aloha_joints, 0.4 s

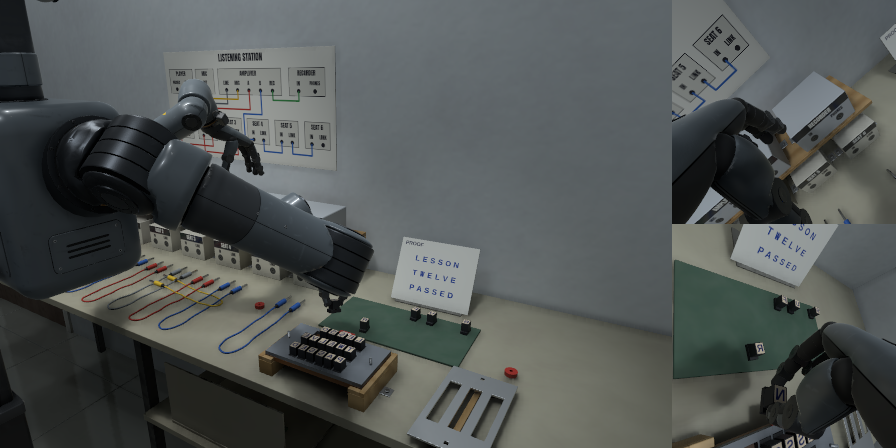R joints 43 44 -66 105 29 -101 98, 536 -171 109, -21 -12 -97, 79 -61 -10, 6, tips 16 30 124, 25 61 125, 6 44 67, -13 41 60. L joints 40 46 -27 121 38 -97 51, 583 169 345, 0 0 -100, -100 0 0, 96, tips 17 13 122, 29 -106 123, 6 -107 125, -18 -107 121. Torso joints 725. Base. Camera -225 -776 607, 75 59 -31, 61 -79 -1
[0.691, 0.804, -0.472, 2.108, 0.667, -1.701, 0.884, 1.00, 0.017, 0.013, 0.122, 0.029, -0.106, 0.123, 0.006, -0.107, 0.125, -0.018, -0.107, 0.121, 0.753, 0.764, -1.160, 1.834, 0.500, -1.764, 1.716, 0.06, 0.016, 0.030, 0.124, 0.025, 0.061, 0.125, 0.006, 0.044, 0.067, -0.013, 0.041, 0.060, 0.725, 0.000, 0.000, 0.000]

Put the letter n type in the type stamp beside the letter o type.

[0.691, 0.804, -0.473, 2.106, 0.666, -1.700, 0.884, 1.00, 0.017, 0.013, 0.122, 0.029, -0.106, 0.123, 0.006, -0.107, 0.125, -0.018, -0.107, 0.121, 0.661, 0.957, -1.268, 2.125, 0.316, -1.598, 1.537, 0.00, 0.018, 0.037, 0.122, 0.025, 0.054, 0.123, 0.006, 0.044, 0.067, -0.013, 0.041, 0.060, 0.725, 0.000, 0.000, 0.000]
